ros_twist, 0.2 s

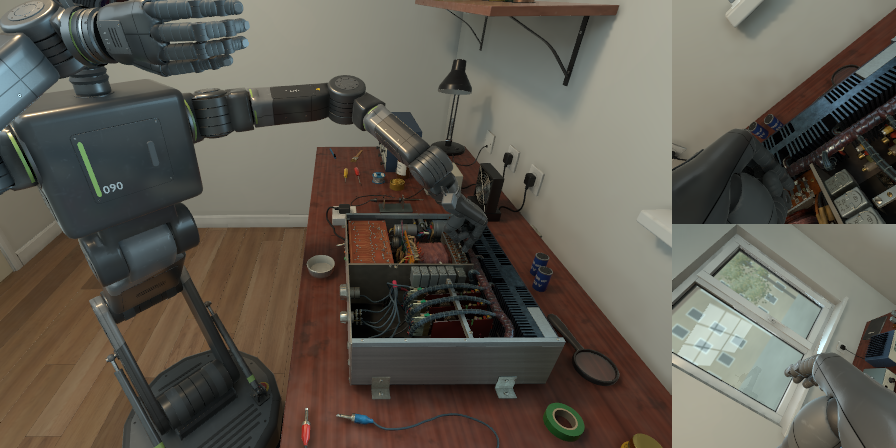R 387 76 664, 30 95 9, 96 -30 -2, 96, tips 15 -12 123, 21 106 124, 4 106 125, -13 107 122, -28 104 102. L 551 528 167, -2 -2 -100, -71 -71 3, 0, tips 21 -44 81, 17 -53 126, 6 -44 75, -10 -40 66, -22 -39 59. Camera 842 -184 684, -60 59 -54, 71 71 -1

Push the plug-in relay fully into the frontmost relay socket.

right_twist: {linear: {x: -0.001, y: -0.002, z: 0.000}, angular: {x: 0.00, y: 0.00, z: 0.00}}
right_gripper: {position: 0.096}
right_thumb: {thumb_x: 0.000, thumb_y: 0.000, thumb_z: 0.000}
right_index: {index_x: 0.000, index_y: 0.000, index_z: 0.000}
right_middle: {middle_x: 0.000, middle_y: 0.000, middle_z: 0.000}
right_ring: {ring_x: 0.000, ring_y: 0.000, ring_z: 0.000}
right_little: {little_x: 0.000, little_y: 0.000, little_z: 0.000}
left_twist: {linear: {x: -0.014, y: -0.006, z: 0.026}, angular: {x: 0.07, y: -0.07, z: 0.00}}
left_gripper: {position: 0.000}
left_thumb: {thumb_x: 0.000, thumb_y: 0.000, thumb_z: 0.000}
left_index: {index_x: 0.002, index_y: 0.009, index_z: -0.005}
left_middle: {middle_x: 0.000, middle_y: 0.000, middle_z: 0.000}
left_ring: {ring_x: 0.000, ring_y: 0.000, ring_z: 0.000}
left_little: {little_x: 0.000, little_y: 0.000, little_z: 0.000}
